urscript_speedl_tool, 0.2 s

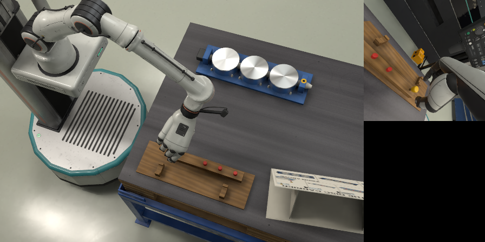R -154 1481 606, -32 94 13, -35 1 -94, 37, tips 21 26 176, 21 107 178, 9 62 105, -14 57 94, -30 56 84. Base. Camera 1748, -8 90 43, 100 9 0

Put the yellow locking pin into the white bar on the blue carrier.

speedl(in_tool([0.013, -0.003, 0.036, 0.00, 0.00, 0.00]), a=5)
rq_move(202)
set_thumb([0.003, 0.026, 0.000])
set_index([-0.001, -0.052, -0.001])
set_middle([0.000, 0.000, 0.000])
set_ring([0.000, 0.000, 0.000])
set_little([0.000, 0.000, 0.000])
set_base([0.000, 0.000, 0.00])
